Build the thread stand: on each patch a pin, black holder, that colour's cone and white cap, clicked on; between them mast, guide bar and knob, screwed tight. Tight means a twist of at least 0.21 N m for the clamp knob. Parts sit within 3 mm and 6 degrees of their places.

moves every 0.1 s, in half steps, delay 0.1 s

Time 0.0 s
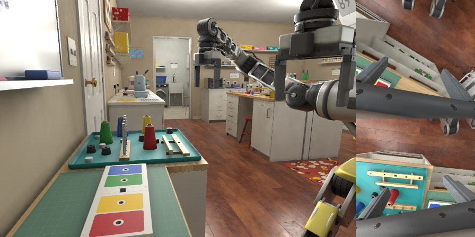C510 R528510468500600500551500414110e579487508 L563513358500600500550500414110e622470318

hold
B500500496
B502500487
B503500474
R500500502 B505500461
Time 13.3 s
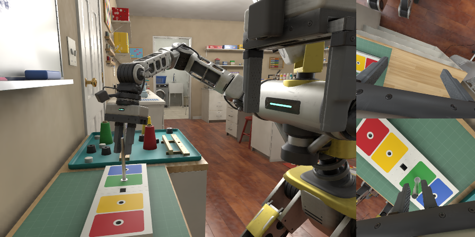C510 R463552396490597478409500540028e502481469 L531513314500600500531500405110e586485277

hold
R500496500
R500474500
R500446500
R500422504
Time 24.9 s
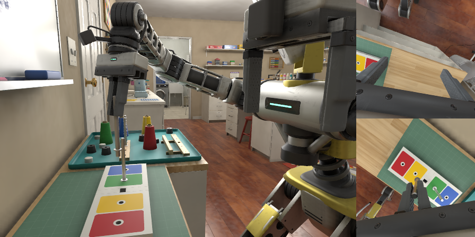C510 R467523368488597479413500550009e493493444 L531513314500600500531500405110e587485277

R516572425500500502500
R513572433
R508566456
R503554480
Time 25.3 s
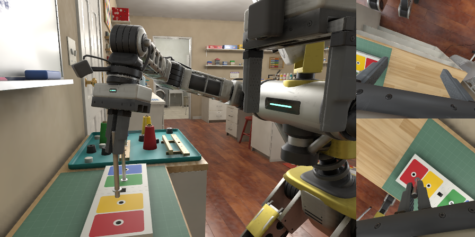C510 R470539351488597479413499550009e494500432 L531513314500600500531500405110e587485277

R502530496
hold
R500500502
hold
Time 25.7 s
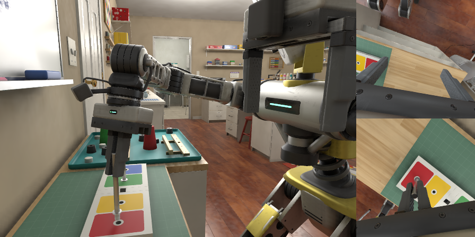C510 R471546349487597479413499550009e493503430 L531513314500600500531500405110e587485277

hold
R500498500
hold
R500496500
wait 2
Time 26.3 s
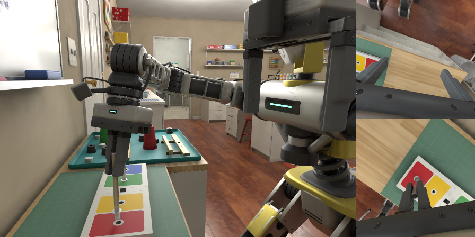C510 R471546349487597479413499550009e493503430 L531513314500600500531500405110e587485277

hold
R500504498
R502510498
R502514498
R500514500
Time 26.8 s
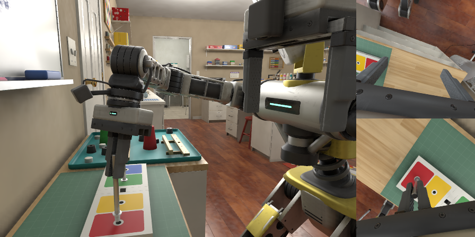C510 R471547349487597479413499550009e493504430 L531513314500600500531500405110e587485277

R500520500
R498526500
R498516500
hold
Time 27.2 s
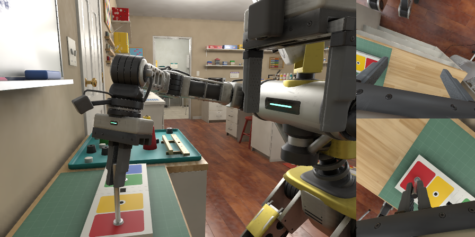C510 R471552348488597479413500550009e493506430 L531513314500600500531500405110e587485277

hold
R500500500500500502519
hold
R500500500500500500500
hold
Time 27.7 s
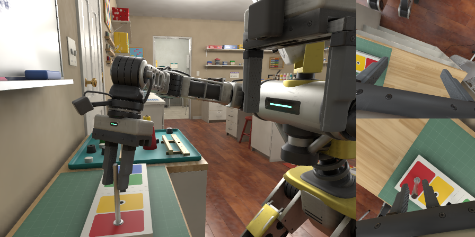C510 R471552349487597479413500550028e492506430 L531513314500600500531500405110e587485277

R500486500
R500456500
R500430508
R497418522
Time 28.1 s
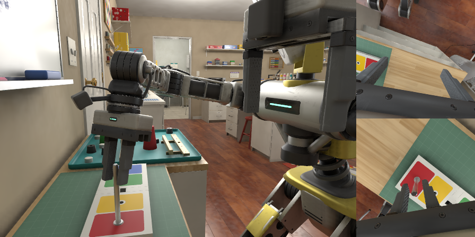C510 R471548349488597479413500550028e493504430 L531513314500600500531500405110e587485277

R490430550502502500500
R484458577502502498500
R479482597502502498500
R479492603502502498500
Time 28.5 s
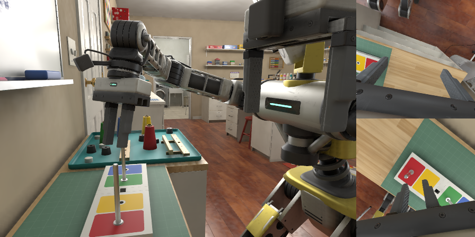C510 R469534359488597480414499551028e493498438 L531513314500600500531500405110e587485277

R479494603502502498500e500498590
R479496605502502498500
R479498605504502498500
R479502603504502496500
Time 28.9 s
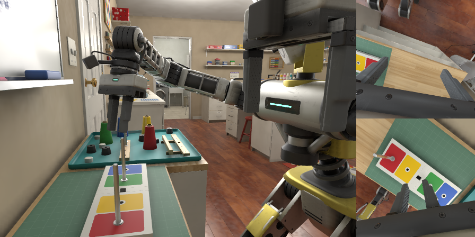C510 R464532382488597481415500552028e492498458 L531513314500600500531500405110e587485277

R479502601504504496500
R479504603
R481504603502502498500
R479504603502502498500
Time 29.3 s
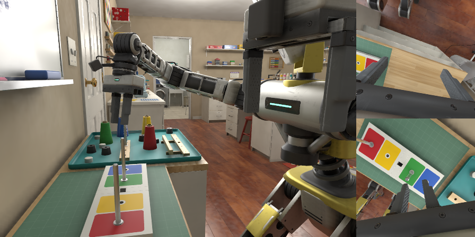C510 R460532404490598484416500554028e496501475 L531513314500600500531500405110e587485277

R479504603504502498500
R479504603504502498500
R479502603504504498500
R479502603
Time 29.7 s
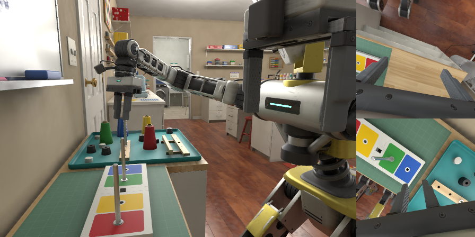C510 R455533427491599485416500555028e502504488 L531513314500600500531500405110e587485277

R479504603502502498500e534502544
R479504603502502498500e530504538
R479502603504502498500
R479504603504502498500
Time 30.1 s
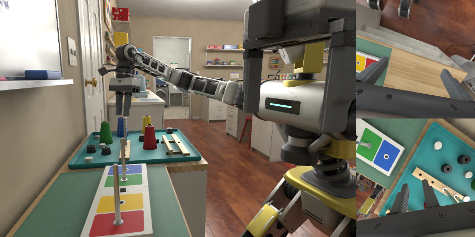C510 R451534450492599487418500557028e509506498 L531513314500600500531500405110e587485277

R479504603
R481504601502504500500
R484512585504504500500
R487526555
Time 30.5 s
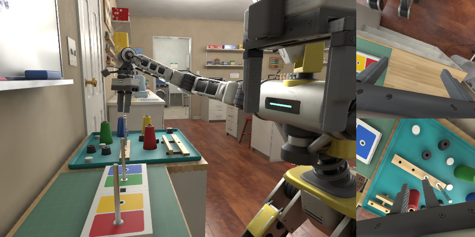C510 R446535472492599489419500558028e513508502 L531513314500600500531500405110e587485277

R493526528
R498514510
hold
hold
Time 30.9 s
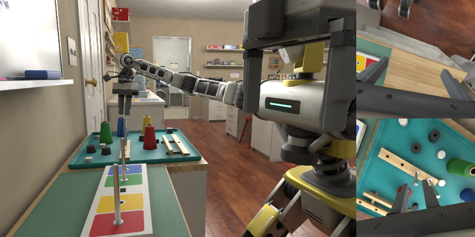C510 R444539480492599490419500559028e514509504 L531513314500600500531500405110e587485277

hold
hold
R502528498500500498500
R502558498
R502564502
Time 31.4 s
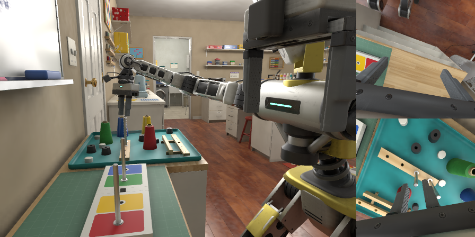C510 R445541480493599490419500558028e514510504 L531513314500600500531500405110e587485277

R500550500
R500530500
R500516500
hold
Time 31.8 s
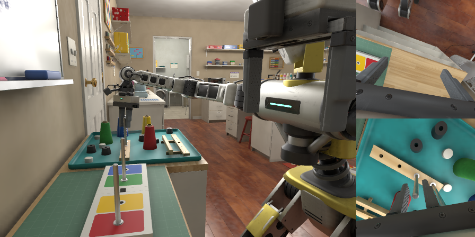C510 R445552480493599490419500559028e516513506 L531513314500600500531500405110e587485277

hold
R500500500500500500472
hold
hold
